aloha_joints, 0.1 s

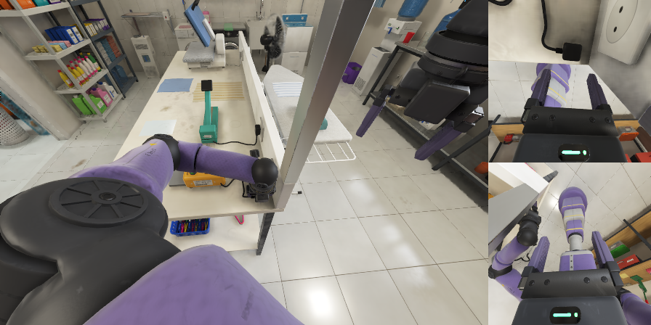R joints 121 10 -97 71 -62 98 -119, 366 2 1294, 0 0 -100, 0 -100 0, 68. L joints 47 52 -74 114 42 -83 105, 324 186 989, 23 14 -96, 67 -74 5, 58. Torso joints 534. Camera 84 52 1454, 50 42 -76, 64 -77 0
[0.827, 0.914, -1.296, 1.986, 0.735, -1.446, 1.824, 0.85, 2.117, 0.178, -1.701, 1.247, -1.076, 1.703, -2.072, 1.00, 0.534]

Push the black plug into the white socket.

[0.791, 0.885, -1.312, 1.926, 0.688, -1.392, 1.821, 0.85, 2.116, 0.177, -1.701, 1.246, -1.076, 1.703, -2.073, 1.00, 0.534]
